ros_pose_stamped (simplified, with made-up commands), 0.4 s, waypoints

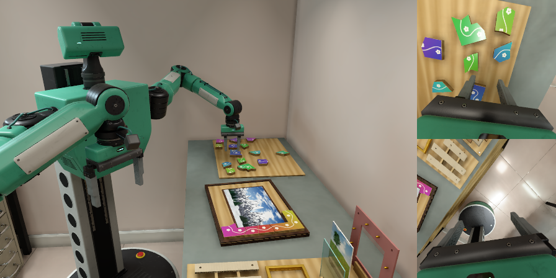R 447 -225 293, 0 -1 -100, 0 -100 1, 110. L 242 591 77, 0 0 -100, -79 -61 0, 51. Base. Camera 981 -581 638, -57 75 -35, 80 60 -1
right_pose: {position: {x: 0.4473, y: -0.2246, z: 0.2926}, orientation: {x: 1.000, y: 0.000, z: -0.001, w: 0.004}}
right_gripper: {position: 0.1100}
left_pose: {position: {x: 0.2417, y: 0.5914, z: 0.0772}, orientation: {x: 0.898, y: -0.441, z: 0.000, w: 0.001}}
left_gripper: {position: 0.0512}
base: {forward: 0.0000, left: 0.0000, turn_left: 0.000}

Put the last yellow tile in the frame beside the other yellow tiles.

right_pose: {position: {x: 0.4474, y: -0.2246, z: 0.2928}, orientation: {x: 1.000, y: 0.000, z: 0.000, w: 0.004}}
left_pose: {position: {x: 0.1069, y: 0.6846, z: 0.0664}, orientation: {x: 0.891, y: -0.455, z: -0.001, w: -0.001}}
base: {forward: 0.0000, left: -0.0002, turn_left: 0.000}
